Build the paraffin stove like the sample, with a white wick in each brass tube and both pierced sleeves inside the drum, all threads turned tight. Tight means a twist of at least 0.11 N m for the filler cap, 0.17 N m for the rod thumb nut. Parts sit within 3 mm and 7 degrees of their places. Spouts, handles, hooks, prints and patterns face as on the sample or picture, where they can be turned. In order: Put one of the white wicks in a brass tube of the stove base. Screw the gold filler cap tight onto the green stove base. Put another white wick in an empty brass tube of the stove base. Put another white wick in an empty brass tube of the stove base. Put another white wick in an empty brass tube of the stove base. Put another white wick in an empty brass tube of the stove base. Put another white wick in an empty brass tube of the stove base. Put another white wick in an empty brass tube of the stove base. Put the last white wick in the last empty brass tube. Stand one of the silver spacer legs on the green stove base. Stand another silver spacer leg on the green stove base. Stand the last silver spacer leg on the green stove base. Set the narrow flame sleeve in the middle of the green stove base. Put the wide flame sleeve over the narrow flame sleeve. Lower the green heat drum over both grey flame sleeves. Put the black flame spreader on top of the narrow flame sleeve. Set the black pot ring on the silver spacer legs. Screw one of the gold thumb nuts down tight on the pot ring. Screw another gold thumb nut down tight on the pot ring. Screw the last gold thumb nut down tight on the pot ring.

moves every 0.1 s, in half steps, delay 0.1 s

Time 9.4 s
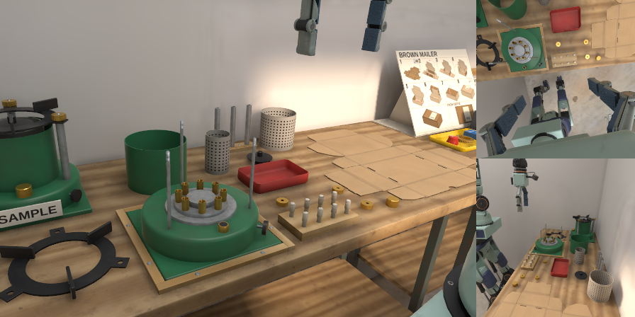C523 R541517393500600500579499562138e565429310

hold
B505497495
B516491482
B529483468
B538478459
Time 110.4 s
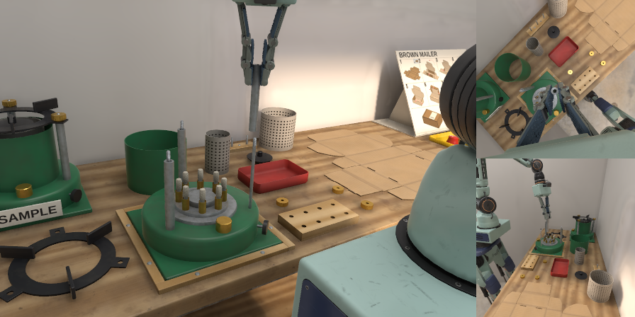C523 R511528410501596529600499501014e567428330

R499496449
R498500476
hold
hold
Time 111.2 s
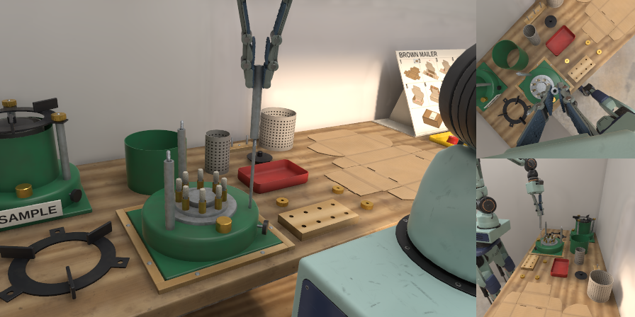C523 R511526398501596529600498501014e577429329

R502508506
R501510502
hold
hold
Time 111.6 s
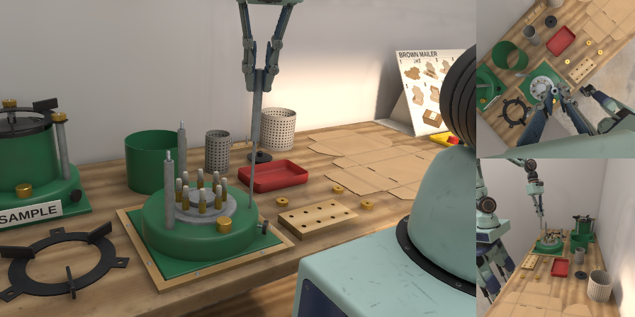C523 R512528399501596529600499501014e576429329

hold
R501514502
R500532500
R500552500
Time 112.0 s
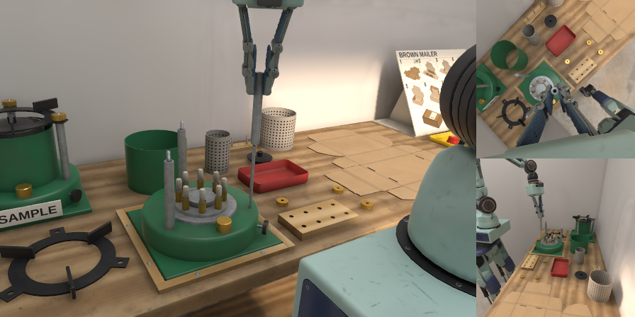C523 R512531399501596529600499501014e576429329

R502566499
R502572499
R501572502
R501570502
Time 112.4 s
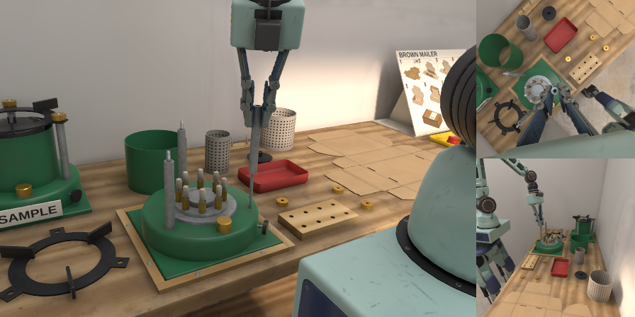C523 R512545399501596529600499501014e567428330

R503562503
R501548504
R501536504
R504524505
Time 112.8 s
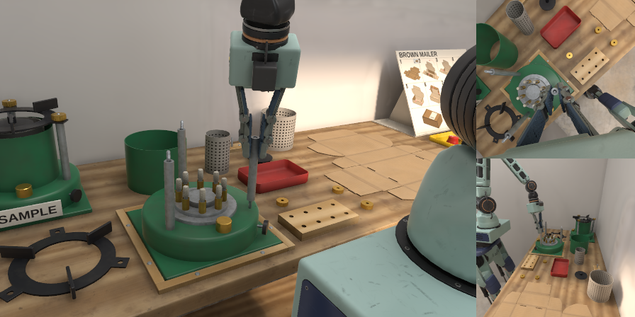C523 R512558399500596528600499501014e554429331

R504516505
R504510505502502499500
R501506504502502499513
hold
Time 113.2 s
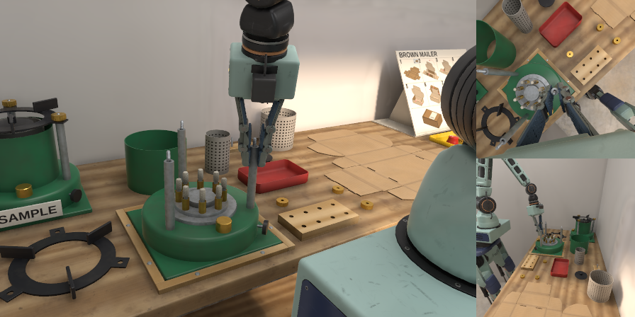C523 R512561399500596529600500501014e549430332

hold
hold
R500500500
hold
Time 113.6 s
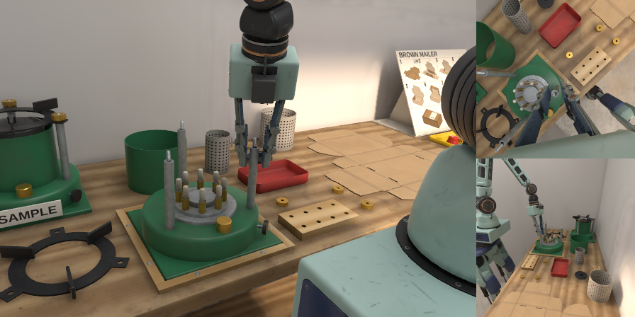C523 R512561399501596529600499500027e548430332

hold
hold
R500482500
R499458498
R499430498
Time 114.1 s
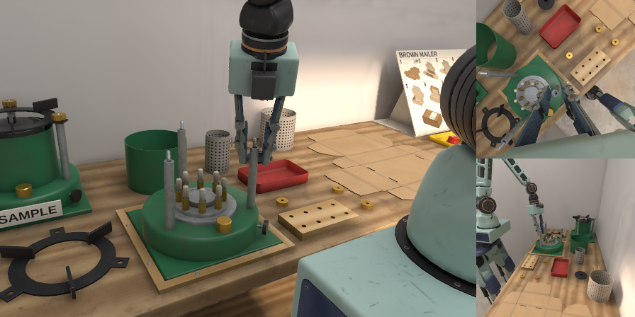C523 R512558399501596529600499500027e550429332

R498412501
R496416508497498500500
R494436521497500500540
R487478547494500499540
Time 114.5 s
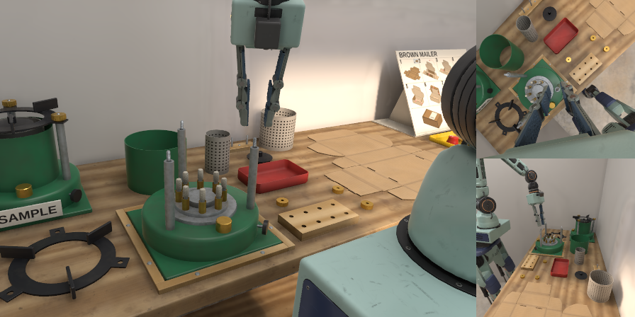C523 R512541400500596529600500501027e566428330

R482516572492500499540
R476534590490500498539
R475540596490502500500e351534546
R475544599490502500500
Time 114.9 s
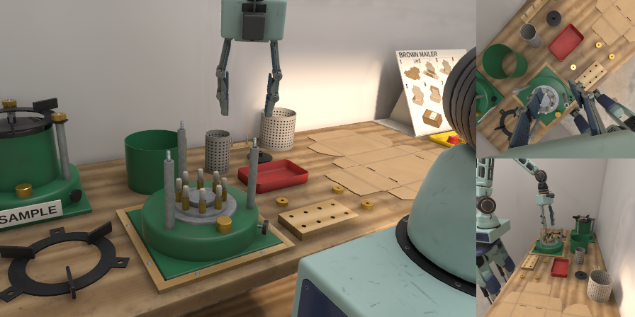C523 R507544416501598521600499501067e547430333

R474544600490500500500
R475546599490498500500
R475546596491500502500
R474544594491500502500
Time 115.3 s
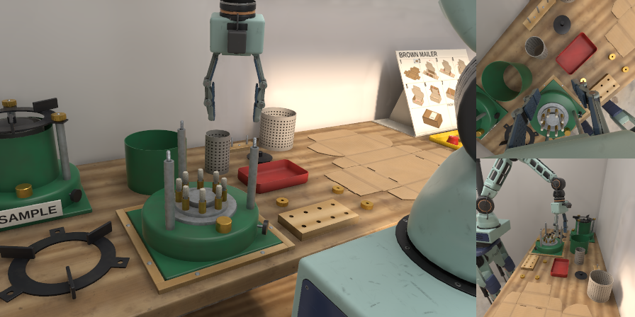C523 R502555437501599512600499501078e523442351

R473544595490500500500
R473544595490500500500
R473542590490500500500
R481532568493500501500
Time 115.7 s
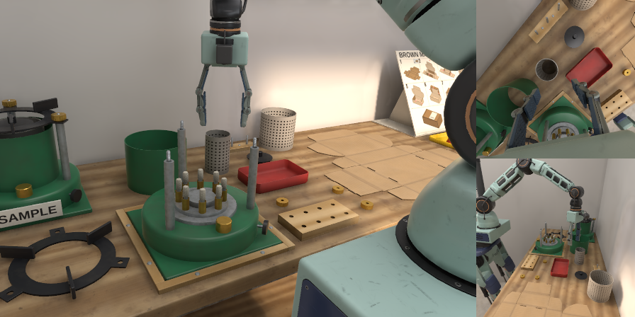C523 R496564458501600503600499501078e514460373

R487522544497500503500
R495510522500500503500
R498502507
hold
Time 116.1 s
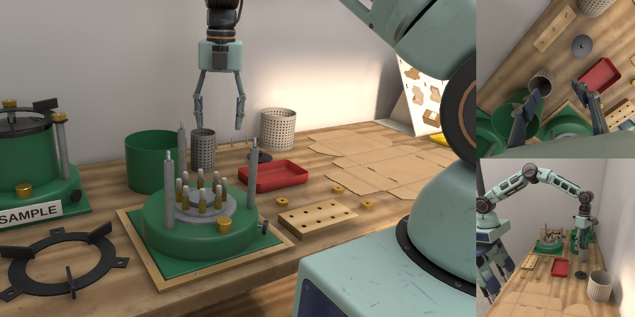C523 R494568466500600499600500501078e514472385

hold
R486500501
R470500504
R447500508
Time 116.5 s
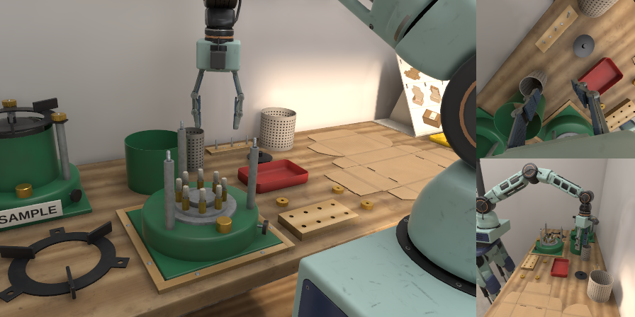C523 R492568466500600500600500501078e514472385

R434500511
R441502510
R461502506
R483500504
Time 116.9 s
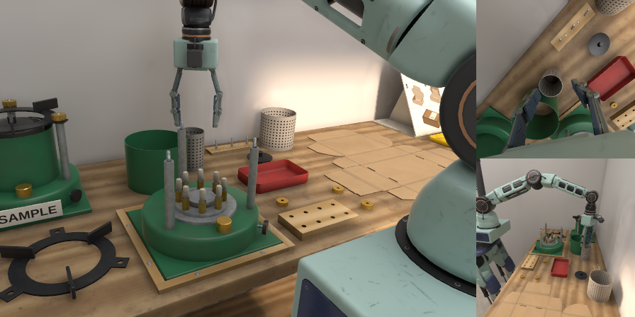C523 R480568468501600500600499501078e511481387

hold
hold
hold
R497508500
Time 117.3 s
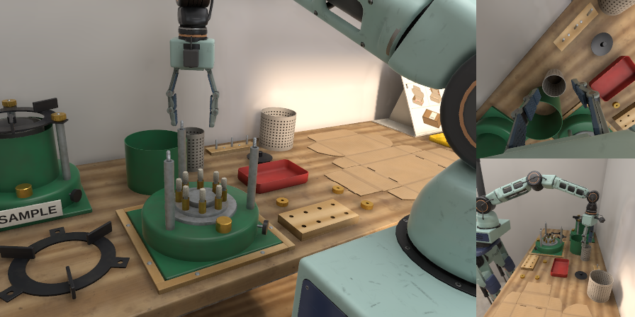C523 R479568469500600500600500501078e510482388

R493518501
R496522501
R500524500
R502524499
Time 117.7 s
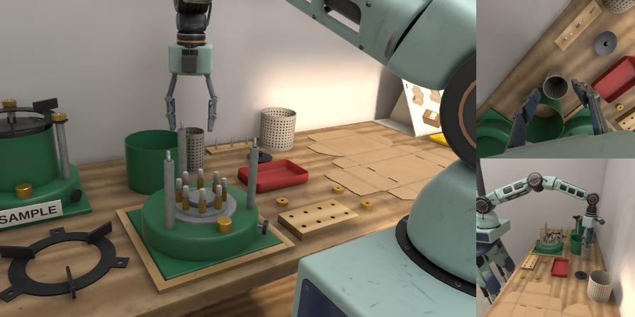C523 R478572469500600500600500501078e510484389

R500526500
R500522500
R500514500500500500470
R500508500
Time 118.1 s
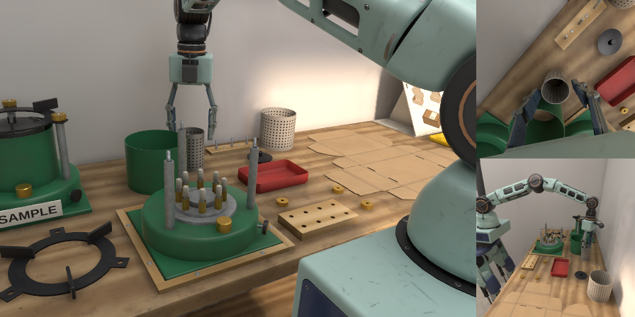C523 R478577469500600500600500501078e509486389

hold
hold
hold
hold
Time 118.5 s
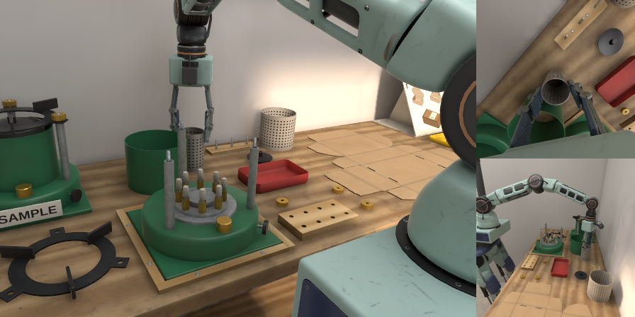C523 R478578469500600500600500501060e509486389

hold
R505484496e495490491
R511466491
R522442477
R535428461
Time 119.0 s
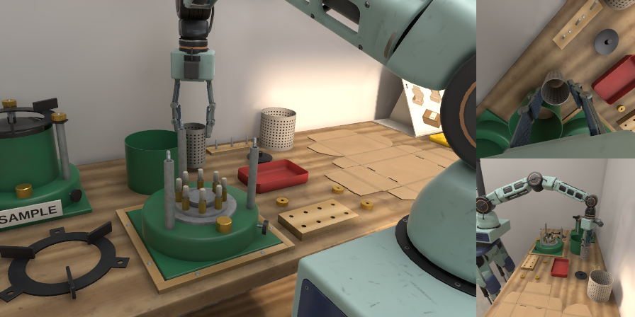C523 R479573467500600500600500501060e509483387

R545434442
R554450427
R552462418
R545464413
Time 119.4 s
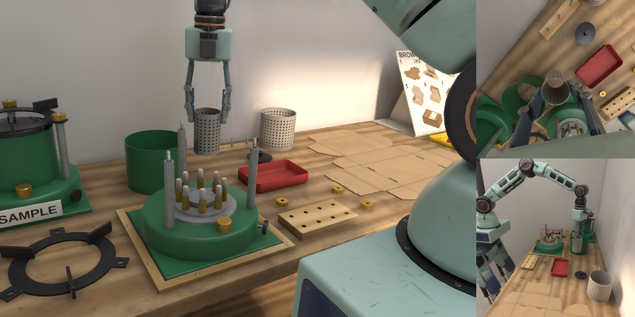C523 R489560454499600501600501501060e512464375

R534464407
R526464406
R516466404
R505468402499502498500
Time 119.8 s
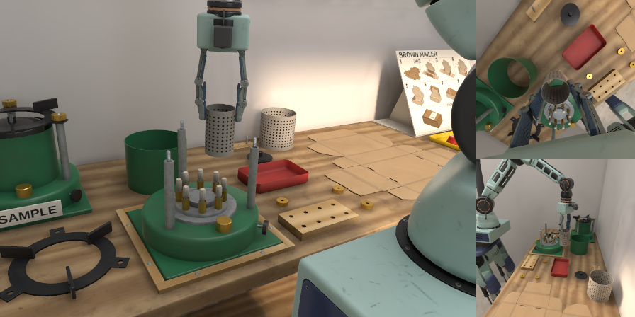C523 R496553434500600501600500501060e519447359

R495472403e535458427
R485478401e536466434
R476492403e533474446
R473504411e525480458
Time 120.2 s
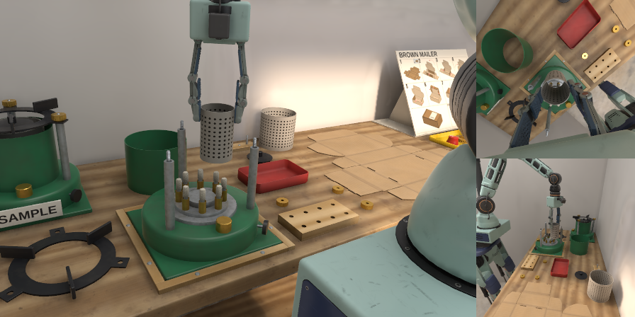C523 R494547412500600501600500501060e528437343

R475510432e514488473
R481508456e507494484
R491504479
hold
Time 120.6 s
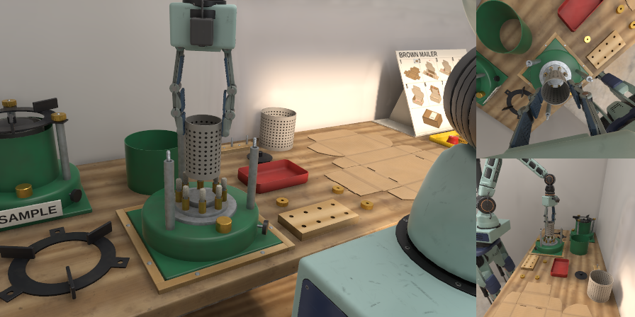C523 R490549399501600501600499501060e532434336

hold
hold
R500504497
R501510494498500501500
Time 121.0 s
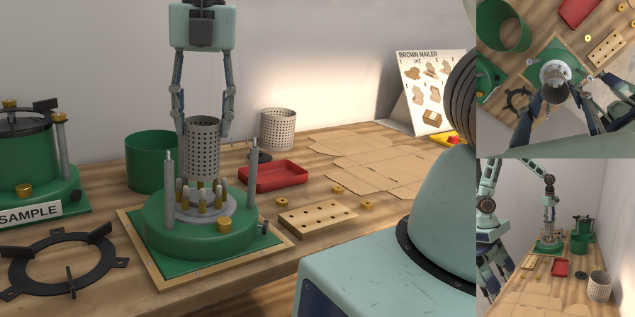C523 R490549399501600501600499500060e532434336

R499516496
R500518500
R500520500
R500522500
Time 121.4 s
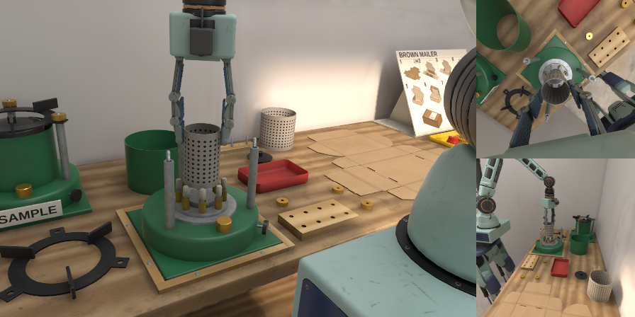C523 R490553398500600500600500501060e531435337

R500524500
R501524502
R501522502
R500522500
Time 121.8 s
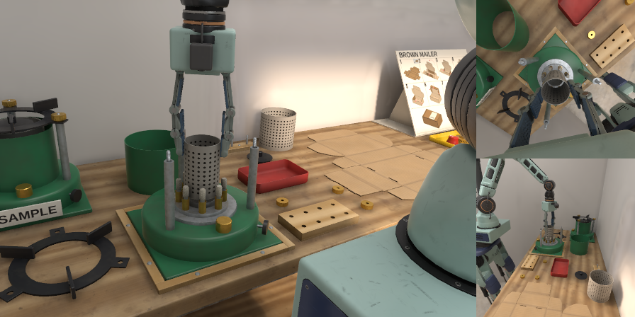C523 R490558398500600500600500501060e528436338

R500520500
R500516500
hold
hold
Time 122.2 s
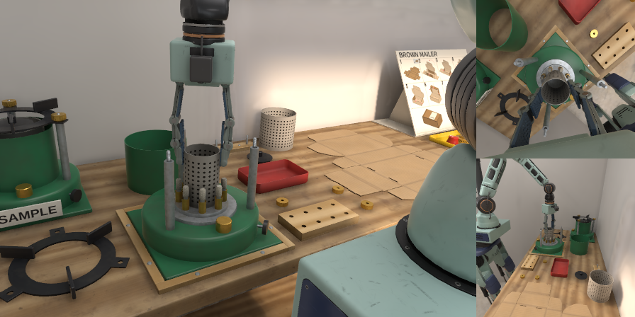C523 R489562398500600500600500501060e526438339

hold
R500500500500500500513
hold
hold
hold
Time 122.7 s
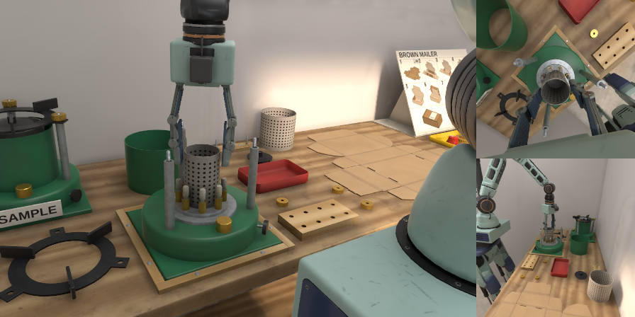C523 R490562398500600500600500501072e526438339

R500492500
R500474500
R501450502
R501426504
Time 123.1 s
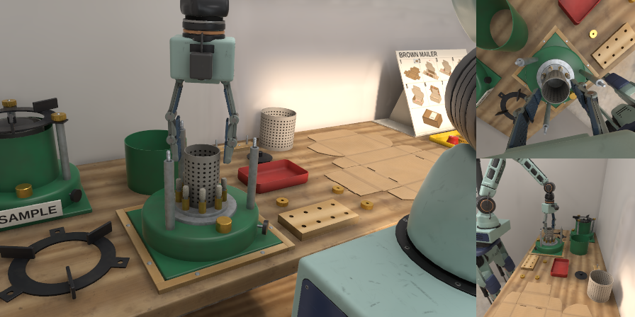C523 R490559398500600500600500501073e527437338

R507428521502498499540
R520450549504496499540
R530478577504496499540
R535498593506494501540
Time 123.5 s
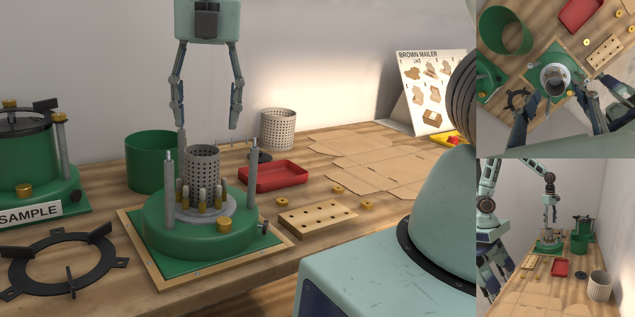C523 R492545403500600502600500502080e534434337

R538510599507494499500
R536518597508494501500e468524542
R538522596508494501500
R538522596510494500500
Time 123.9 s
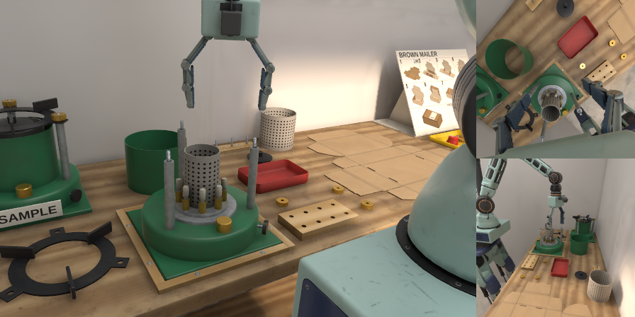C523 R500547424500600506600500506120e528438346

R538522596510494500500
R537522594508494501500
R538522596508494501500
R538522596508494501500
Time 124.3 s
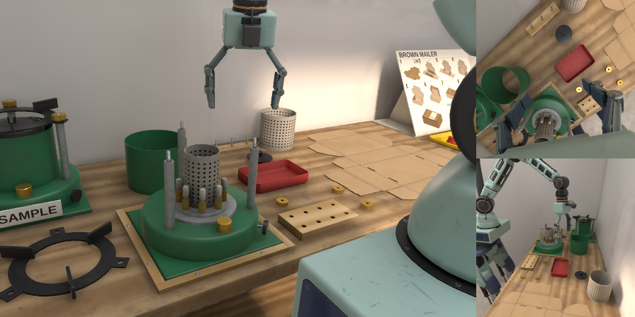C523 R508552445499599511599500511120e524445359

R538522596510494502500
R538522596510494502500
R536522597510494500500
R535524596510494500500
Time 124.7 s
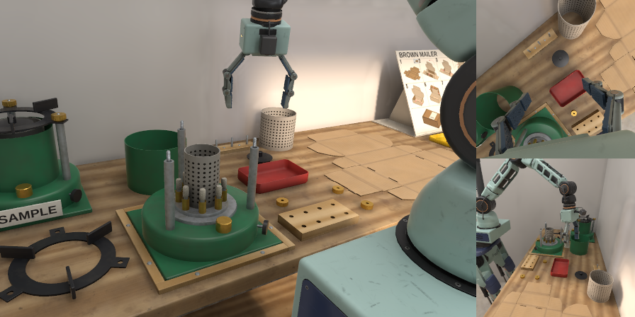C523 R517557466497599517599500516120e525453374

R535524596510494502500
R536522597510494502500
R536522597508494501500
R532522595508492501500e527568564
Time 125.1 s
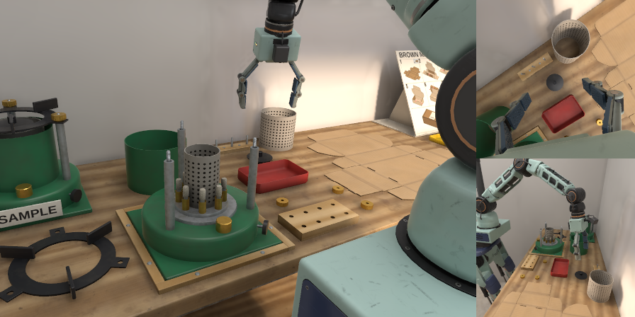C523 R525562487496597522598499520120e530464389

R535522596510492502500e533574561
R534522594510494502500
R528520581508496504500
R519514560507496502500
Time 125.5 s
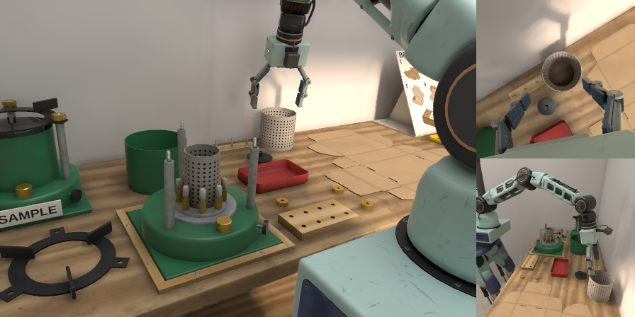C523 R533567508494596527597499525120e538482403

R508508535
R501502514
hold
hold
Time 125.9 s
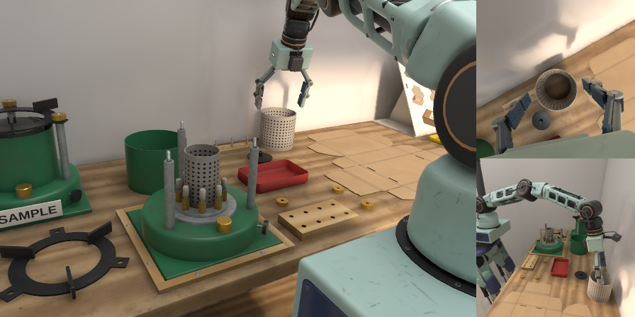C523 R536569517492595529596499527120e543492409

hold
R499512498
R499524498
R498530501
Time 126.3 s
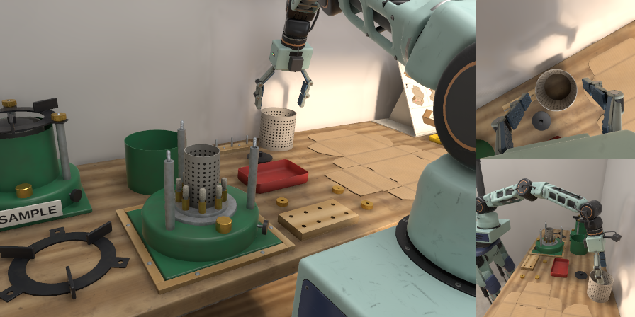C523 R536570516492595530596499527120e543492408

R500530503
R501524502
R500516500500500500470
R499508498
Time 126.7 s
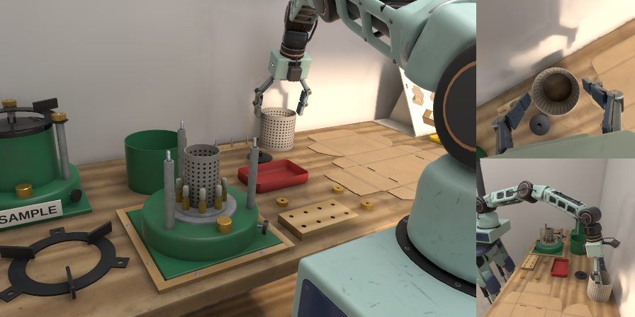C523 R536576517492595530596499526120e543495409

R500504500
R500502500
hold
hold
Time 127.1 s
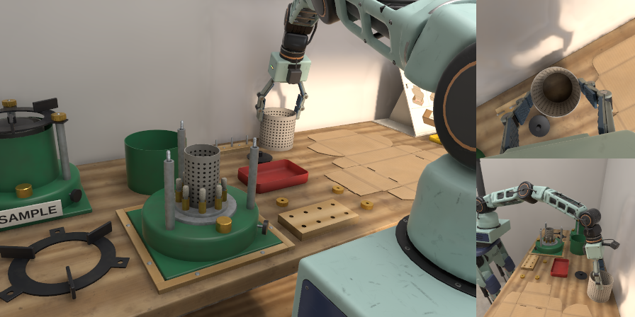C523 R536577517492595530596499526102e542495409

hold
hold
R501484494
R499466486
R492450460500498500500
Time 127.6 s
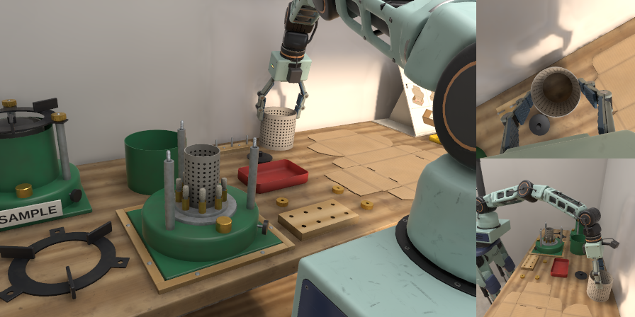C523 R536575516492595530596500526102e542494409

R487446428500496500500
R482450406500494500500
R481458399499494498500
R478464399497494500500
